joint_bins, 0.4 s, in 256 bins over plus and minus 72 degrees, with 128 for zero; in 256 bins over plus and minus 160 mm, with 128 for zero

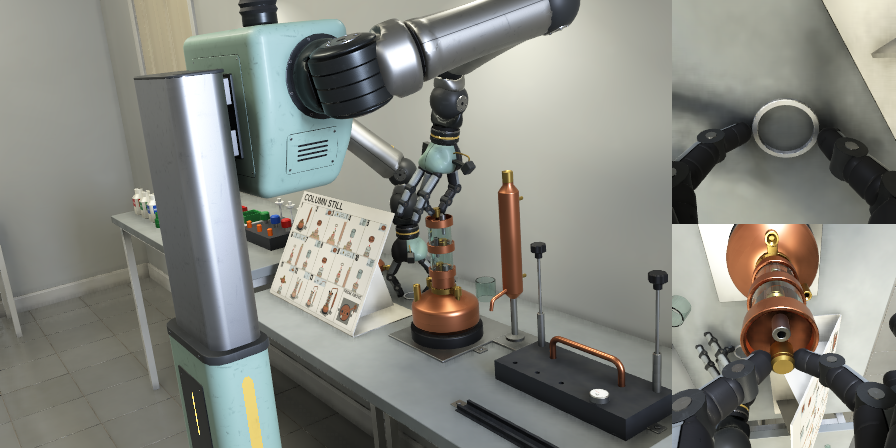R joints 105 19 -109 114 -59 9 4, 422 11 298, -6 20 -98, -100 -3 6, 12, tips 0 -17 144, 23 78 145, 0 13 146, -23 81 144. L joints 75 32 -123 76 -48 -3 97, 525 253 18, 0 -1 -100, -77 64 -1, 46, tips 0 33 145, 23 -101 130, 0 -31 147, -23 -103 129. Torso joints 839. Base. Camera -519 -1119 674, 50 83 -26, 83 -54 -11

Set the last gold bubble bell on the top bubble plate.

127 128 128 128 128 127 127 1 128 128 128 128 128 128 128 128 128 128 128 128 128 128 128 128 128 128 128 93 128 128 128 128 128 128 128 128 127 128 128 128 128 128 128 128
